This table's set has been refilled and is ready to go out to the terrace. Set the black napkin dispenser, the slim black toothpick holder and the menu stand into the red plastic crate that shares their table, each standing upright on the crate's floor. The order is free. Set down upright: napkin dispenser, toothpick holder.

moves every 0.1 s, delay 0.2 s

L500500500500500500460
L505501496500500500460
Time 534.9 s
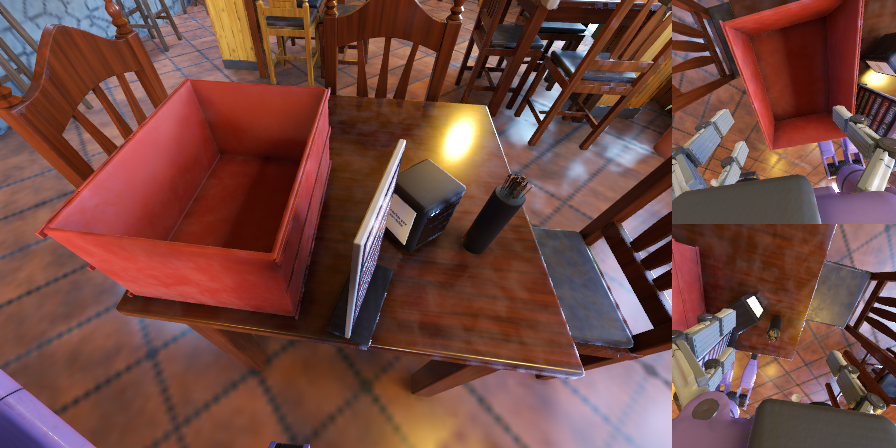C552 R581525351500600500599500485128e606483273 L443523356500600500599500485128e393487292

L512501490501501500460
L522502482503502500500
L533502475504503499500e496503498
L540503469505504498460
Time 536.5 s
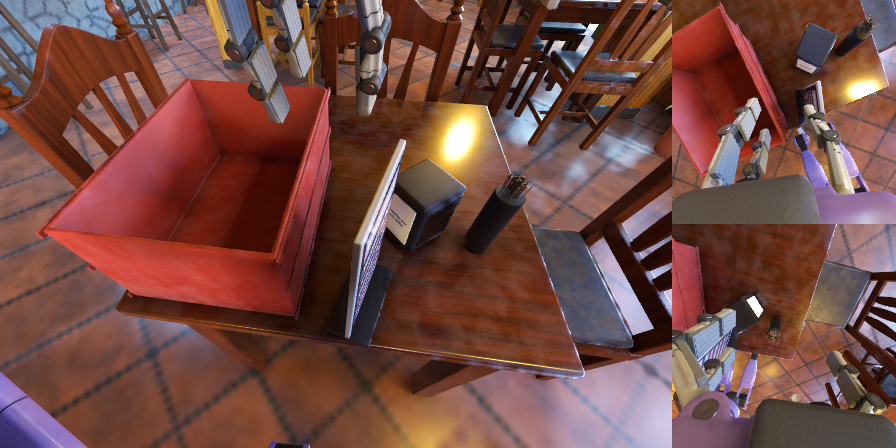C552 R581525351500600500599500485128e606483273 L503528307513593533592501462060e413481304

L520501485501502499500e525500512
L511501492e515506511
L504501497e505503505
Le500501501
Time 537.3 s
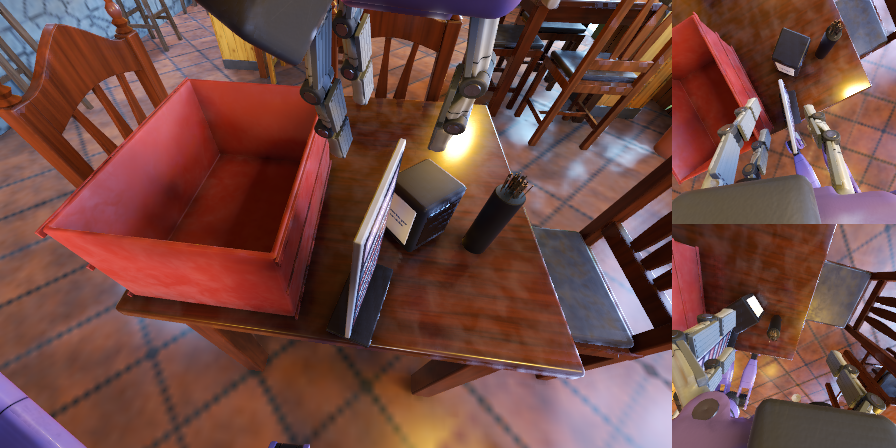C552 R581524351500600500599500485128e606483273 L512529299515592535591500460060e425479309

L501523499
L500534499
L500538500e503514510
L500536500500500500480e504513509
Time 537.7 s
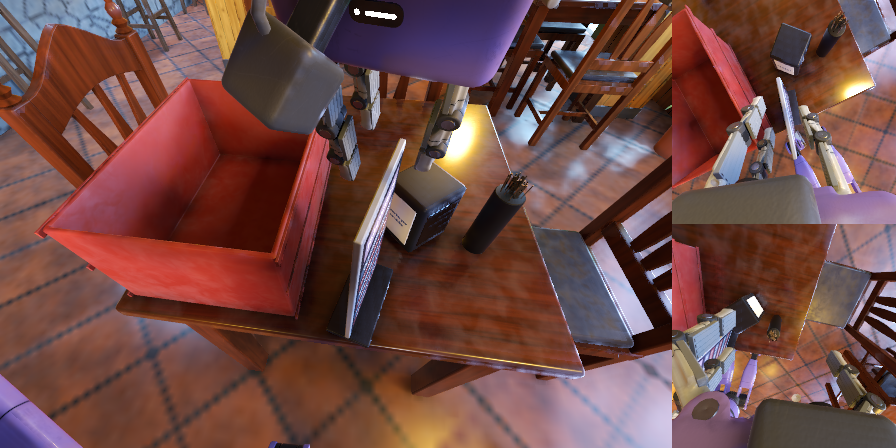C552 R581524351500600500599500485128e606483273 L513539299515592536592500460045e426483312

L500528499e503510507
L500520499e502509506
L500511500
hold
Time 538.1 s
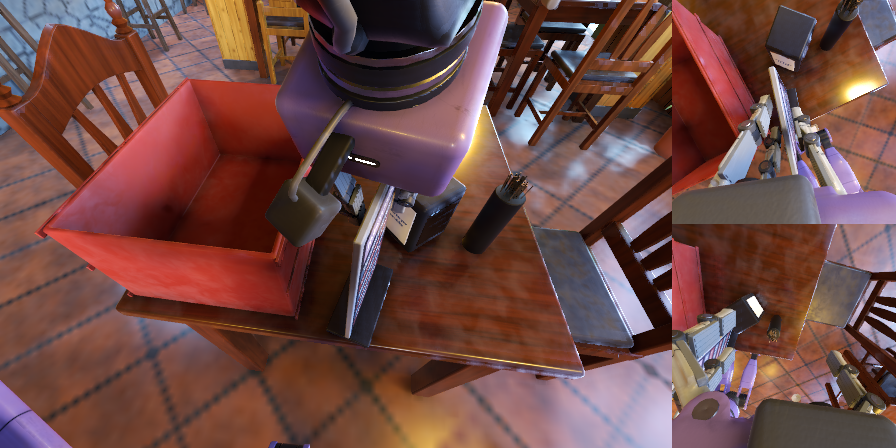C552 R581525351500600500599500485128e606483273 L513552299515592536592500460025e428488315

hold
L500499500500500499475
hold
L500500500500500500500
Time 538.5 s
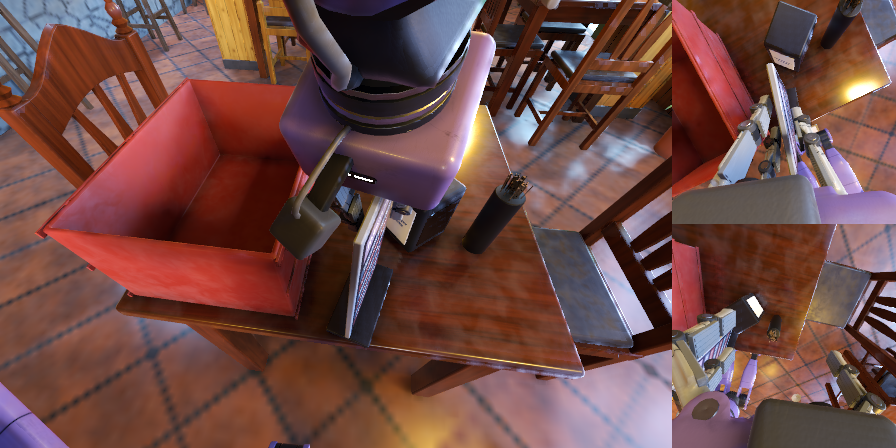C552 R581525351500600500599500485128e606483273 L513553299516592536592500460025e428489315

hold
hold
hold
hold
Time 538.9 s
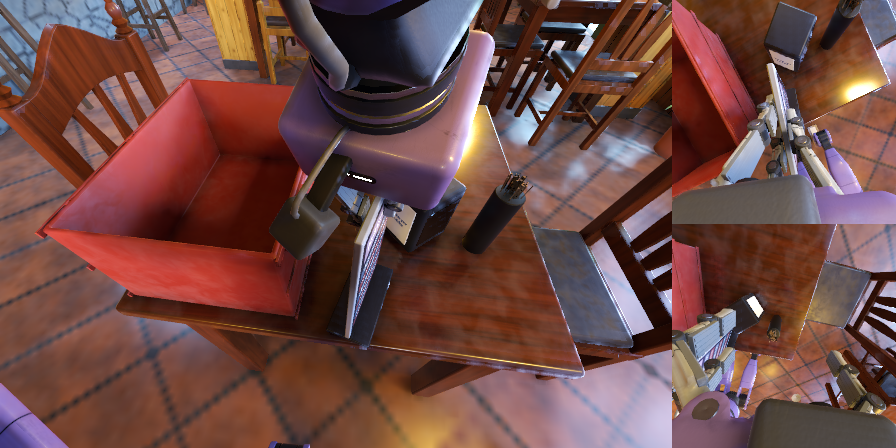C552 R581525351500600500599500485128e606483273 L513553299516592536592500460008e428489315

hold
L500494500
L500486500
L500474500
